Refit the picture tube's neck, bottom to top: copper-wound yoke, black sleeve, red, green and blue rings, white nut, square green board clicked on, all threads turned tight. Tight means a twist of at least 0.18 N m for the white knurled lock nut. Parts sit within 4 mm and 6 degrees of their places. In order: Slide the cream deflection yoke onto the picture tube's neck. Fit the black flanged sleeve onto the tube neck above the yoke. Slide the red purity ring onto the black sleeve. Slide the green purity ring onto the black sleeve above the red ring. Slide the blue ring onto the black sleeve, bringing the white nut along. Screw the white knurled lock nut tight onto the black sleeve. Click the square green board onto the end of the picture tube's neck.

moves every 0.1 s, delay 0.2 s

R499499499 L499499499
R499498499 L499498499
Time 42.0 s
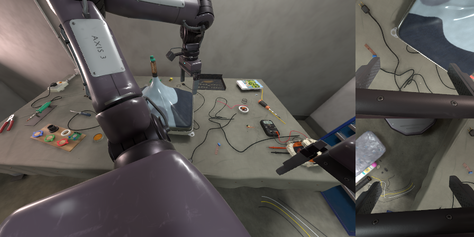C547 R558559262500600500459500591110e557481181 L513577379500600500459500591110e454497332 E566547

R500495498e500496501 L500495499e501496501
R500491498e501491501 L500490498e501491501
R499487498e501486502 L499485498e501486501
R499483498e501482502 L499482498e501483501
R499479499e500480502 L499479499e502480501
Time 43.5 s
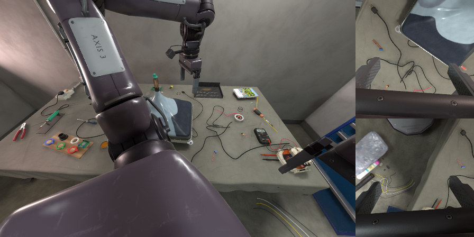C547 R558557262500600500459500591110e556482181 L513575379500600500459500591110e454497331 E566547

R500480499e500480502 L499480499e501480501
R500481498e501480502 L500481499e501481502
R499480498e501480501 L500479498e501480501
R499478499e500480501 L499477498e502479500
R499479498e500480502 L499479498e501480501
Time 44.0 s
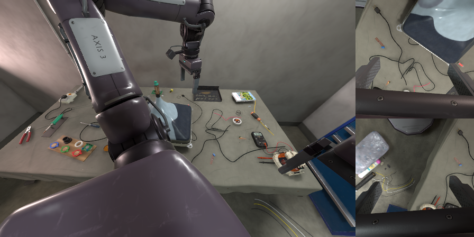C547 R558558262500600500459500591110e556482181 L513575379500600500459500591110e454497331 E566547

R499480498e500480502 L499480498e501481502
R499481499e501480502 L499481499e501481502
R500479499e500480502 L500479499e502480501
R500479498e500480501 L500478499e502480501
R499481498e500480501 L499479498e501480501
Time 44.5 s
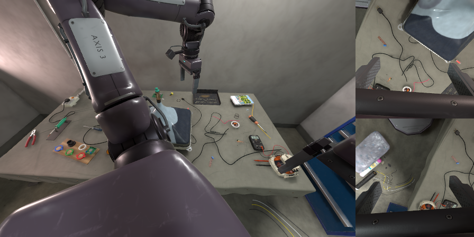C547 R558558262500600500459500591110e556482181 L513575379500600500459500591110e454497331 E566547

R499481498e500480502 L499480498e501480501
R499479498e500480502 L499479498e502480501
R499479498e500480502 L499479498e502480501
R500480498e500480502 L500479498e502480501
R500482498e501481502 L500481498e501481502
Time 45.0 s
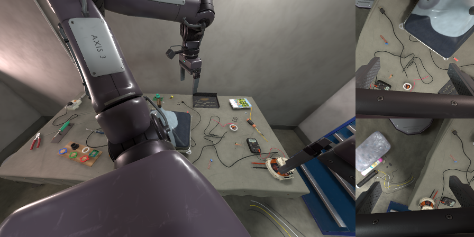C547 R558557262500600500459500591110e556482181 L513575379500600500459500591110e454497331 E566547

R499485499e503481503 L499484499e500483503
R499489499e504485503 L499489499e500486503
R499493498e502492502 L499493499e501492502
hold
hold
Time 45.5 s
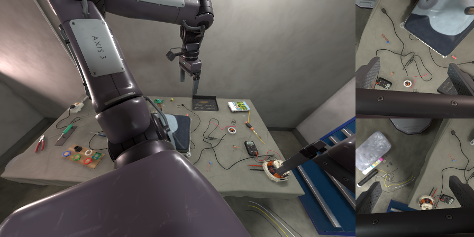C547 R558560262500600500459500591110e557482181 L513577379500600500459500591110e454497332 E566547

hold
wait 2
B501500501
B506501505
L500499498 B515502512
B524503520
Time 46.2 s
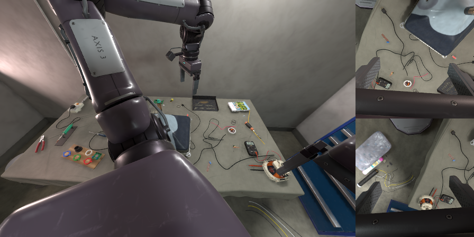C547 R558559262500600500459500591110e557481181 L513577379500600500459500591110e454497332 E566547

B532504527
B539505532
B544505537
B547506540
B549507541
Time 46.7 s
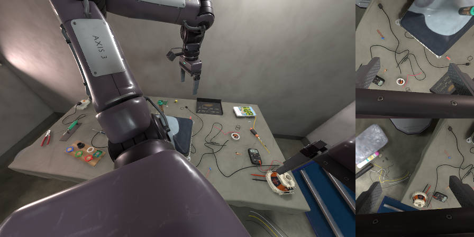C547 R559559263500600500459500591110e558481182 L513577380500600500459500591110e455497333 E566547

B548507540
B546506539
B543506536
B537505532
B530504526
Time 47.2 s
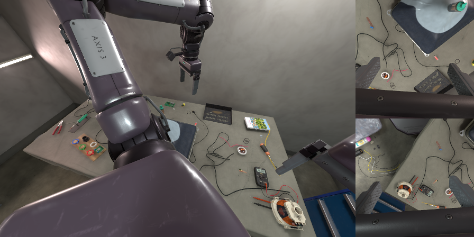C547 R558559262500600500459500591110e556481181 L513577379500600500459500591110e453497332 E566547

B523503520
B515502512
B506500505
R498499497
hold
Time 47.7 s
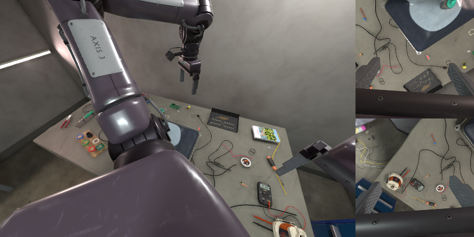C547 R557559262500600500459500591110e556481180 L512577379500600500459500591110e452497331 E566547

hold
hold
hold
hold
hold
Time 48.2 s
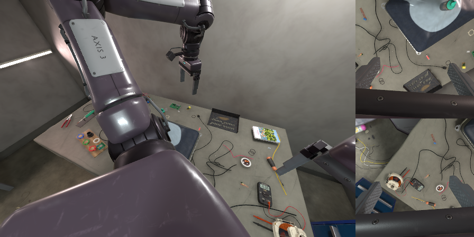C547 R558559262500600500459500591110e557481182 L513576379500600500459500591110e455497332 E566547

hold
hold
E498500
R500500499 E483501
E454503
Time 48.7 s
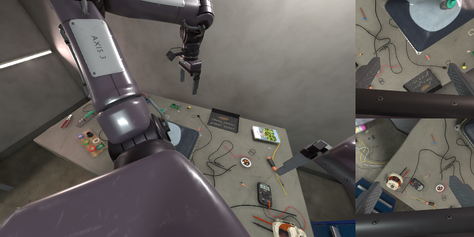C547 R558559262500600500459500591110e557481181 L513576379500600500459500591110e454497332 E566547

E420505
E392507
E375508
E373508
L500499498 E386507
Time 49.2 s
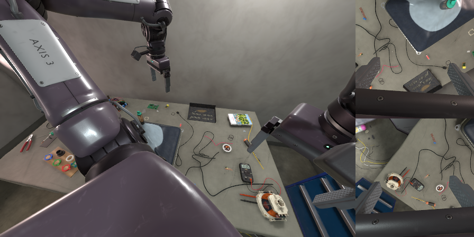C548 R551559275500600500439500580110e567481195 L480576379500600500440500580110e434496319 E553548

E414505
E449503
hold
hold
hold
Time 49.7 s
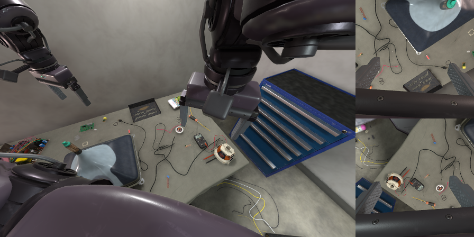C550 R518558297500600500404500529110e578481243 L400576340500600500404500529110e397496264 E517550

hold
hold
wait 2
R500500500500501501500
R499501504500502502500
R498502509500504504500
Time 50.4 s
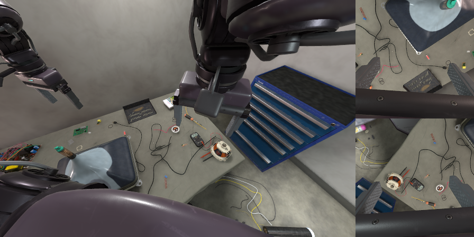C550 R516558298500600500403500526110e578481245 L397576337500600500403500526110e396496261 E515550

R496503514500506506500
R495505520500508508500
R495507526500511511500
R495509531499514512500e512515522
R496511536499516513500e512517523
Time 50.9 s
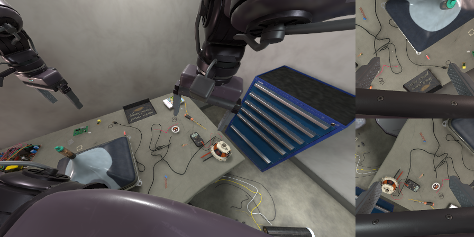C550 R514561306489599500408489537110e581484251 L397576337500600500403500526110e396496261 E515550

R497515540499519514500e515522526
R501520544497522515500e516526528
R505525548496525516500e517531528
R510531551496528515500e518535527
R516538552495530515500e517539526
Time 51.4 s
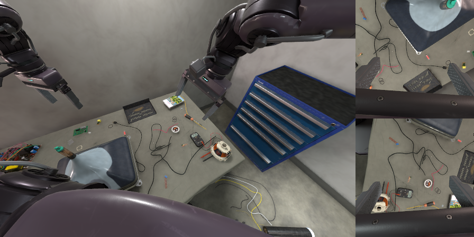C550 R512569329463593504433470568110e589495264 L397576337500600500403500526110e396496261 E515550

R522546551494532515500e517542523
R529554548493533513500e516544520
R536561544492534512500e515546517
R542568538492535511500e515548513
R546573529491535509500e513547509
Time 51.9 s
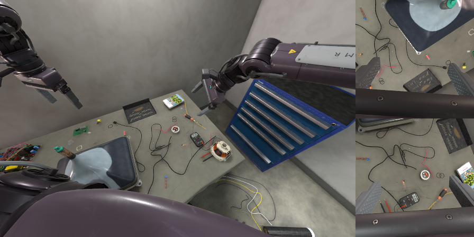C550 R523595358447582521492471595110e599516277 L397576336500600500403500526110e396496260 E515550

R550577520491535508500e512547505
R552578511492534506500e511546501
R554578501492532504500e510544498
R553575492493529503500e507540496
R552570486494527501500e506538494
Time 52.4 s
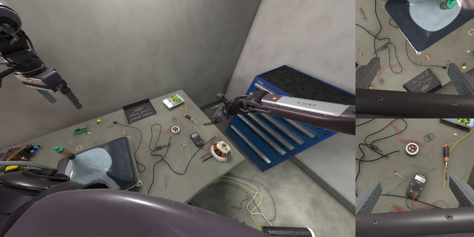C551 R550637371455580540557491582110e606542281 L397576336500600500403500526110e396496260 E515550

R548564481494525500500e504534493
R543556478495522500500e503529492
R538547477496518499500e502523492
R532539478497515499500e501520494
R525529482498512499500e500516495
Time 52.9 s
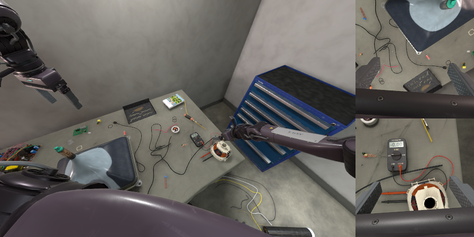C550 R576674362475585547588500547110e609561277 L397576336500600500403500526110e396496260 E515550

R519521485499508499500e500512496
R511512490499505499500
hold
R500499499
R500499499
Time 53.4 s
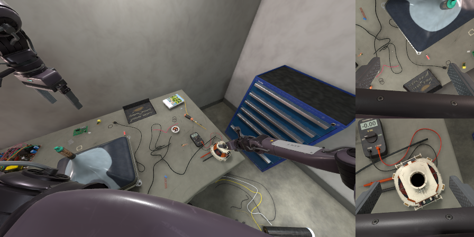C550 R587686355484587547595500531110e610568274 L397576336500600500403500526110e396496261 E515550

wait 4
R500498498
hold
R501499498
hold
hold
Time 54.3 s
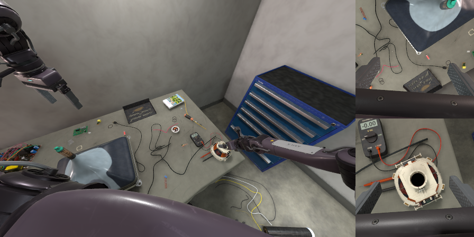C550 R587686354485587547595500531110e611568274 L397576336500600500403500526110e396496260 E515550

R501502499501500500460
R501505500501500500460e497508500
R501507500500500500460e497511498
R501507499e497512498
R501508500500500500460e495511500
R502509500500500500473e494511501
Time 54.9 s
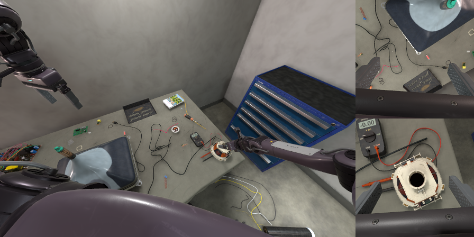C550 R587688355485587548595500531102e610571273 L397576336500600500403500526110e396496260 E515550

R501509501e493512502
R500509502e493512500
R500509502e491512503
R499509503
R498508504
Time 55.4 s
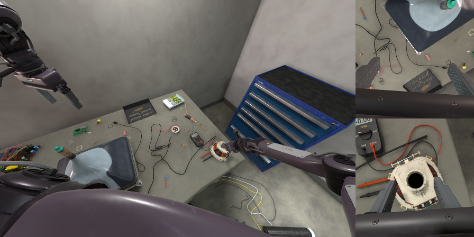C550 R587693356485587547595500531060e608577273 L397576336500600500403500526110e396496260 E515550

R499509503
R499507504
R499506502
R500502501
hold
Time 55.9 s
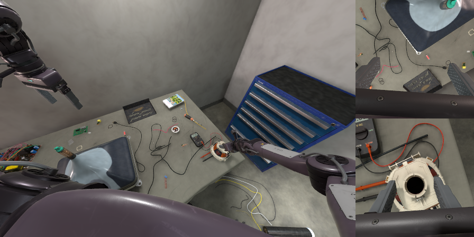C550 R587699358485587547595500531060e603582275 L397576336500600500403500526110e396496260 E515550

hold
R500499499500500500471
hold
hold
hold
hold
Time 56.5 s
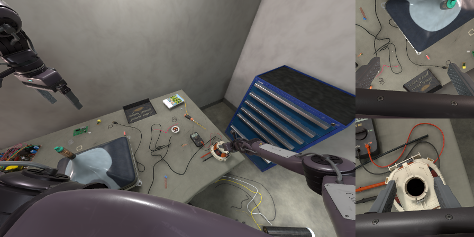C550 R586700359485587547595500531060e602583275 L397576336500600500403500526110e396496260 E515550

hold
hold
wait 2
R501495498
R501490498
R501482499
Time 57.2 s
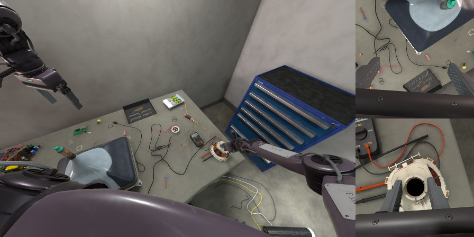C550 R586700359485587547595500531039e602583275 L397576336500600500403500526110e396496260 E515550

R500477499
R500479499
R500486499
R501493499
R500497499
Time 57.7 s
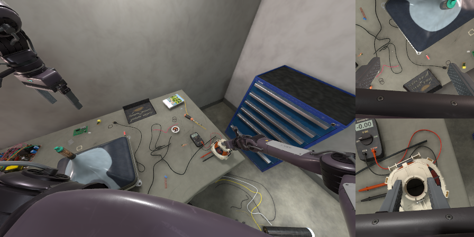C550 R586691359485587547595500531039e607576274 L397576336500600500403500526110e396496260 E515550

hold
hold
R501493499500502500500
R501485499500504500500
R501473498499507500500
R500463497498510500500
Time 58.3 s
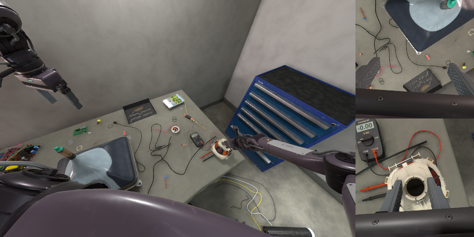C550 R586689359485587547595500530039e608574273 L397576336500600500403500526110e396496260 E515550

R500454498498512500500
R500450498498513501500
R500447498498514501500e508474497
R500447498498514500500
R499447498499514499500
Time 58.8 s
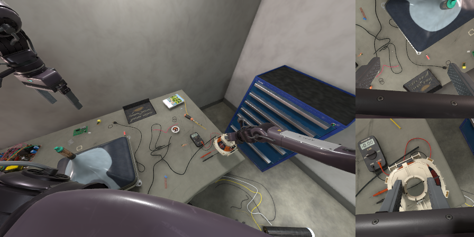C550 R586668358494588546599501511039e616563269 L397576336500600500403500526110e396496260 E515550

R498447497499514500500
R498447497500514500500
R498447497500515499500
R498447497500515499500e494478507
R497447497501514500500e492476509
